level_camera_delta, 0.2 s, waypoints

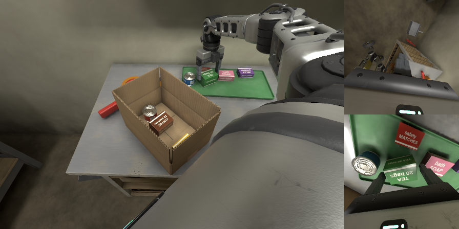R 170 469 592, 7 99 -14, 89 0 46, 93. L -494 247 -59, -6 97 25, -22 -26 94, 0. Base. Head -43 53. Camera 1339, 0 80 60, 100 0 0

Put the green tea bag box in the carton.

R500499501500499500460 L500500501500501500501 B501500500 E500500
